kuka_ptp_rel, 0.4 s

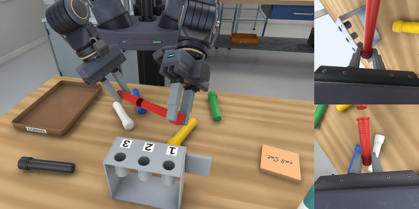R joints -27 67 -33 66 43 58 121, 597 -2 78, -1 43 -90, 72 -63 -30, 21. L joints -6 57 -8 76 -1 0 42, 741 145 120, 74 -17 -65, -43 62 -66, 26. Torso joints 533. Camera 1077 134 389, -81 -7 -58, -7 100 -2

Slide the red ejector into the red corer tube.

R: GRIP(0.2)
L: PTP_REL {A1 -0.54, A2 -0.07, A3 -0.19, A4 0.81, A5 0.41, A6 -0.34, A7 0.35}
L: GRIP(0.0)
